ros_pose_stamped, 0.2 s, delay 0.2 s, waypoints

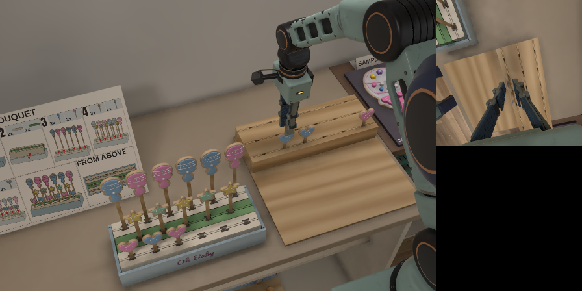R 576 36 149, -1 0 -100, 100 1 -1, 22. Base. Camera -210 452 1095, 62 -18 -76, -32 -95 -3
pose: {position: {x: 0.5759, y: 0.0356, z: 0.1494}, orientation: {x: -0.705, y: -0.709, z: 0.003, w: 0.002}}
gripper: {position: 0.0218}
base: {forward: 0.0000, left: 0.0000, turn_left: 0.000}

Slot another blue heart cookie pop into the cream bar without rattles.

pose: {position: {x: 0.5753, y: 0.0364, z: 0.1454}, orientation: {x: -0.705, y: -0.709, z: 0.001, w: -0.003}}
base: {forward: -0.0005, left: -0.0002, turn_left: 0.000}
